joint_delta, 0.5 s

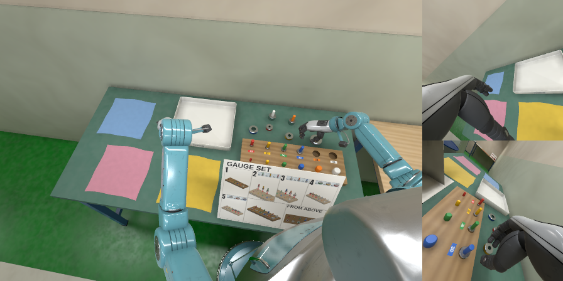R joints -9 39 18 88 67 -61 -47, 373 -468 956, 3 1 -100, 91 42 3, 29, tips 15 25 124, 21 69 125, 4 69 126. L joints 51 1 -29 91 7 -101 29, 559 83 1191, 0 0 -100, -100 0 0, 96, tips 15 12 123, 21 -106 124, 4 -106 125. Torso joints 497. Base. Camera 159 185 1834, 44 -27 -86, -55 -83 -2

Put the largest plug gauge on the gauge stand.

R504488508526403514649501t500500500i500500500m500499500 B500500500
